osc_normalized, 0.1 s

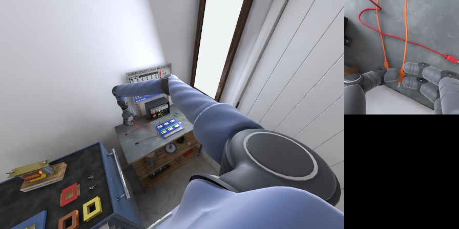R 956 -281 847, 5 -10 -99, -27 96 -11, 5, tips 0 -15 158, 15 12 160, -15 13 160. Base. Head -41 41. Camera 124 -61 1643, 56 -49 -67, -66 -75 0

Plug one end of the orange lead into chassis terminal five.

[-0.058, -0.054, 0.089, -0.012, -0.059, -0.004, 1.00, 0.000, 0.000, 0.000, 0.000, 0.000, 0.000, 0.000, 0.000, 0.000, 0.000, 0.000, 0.000, 0.000, 0.000]
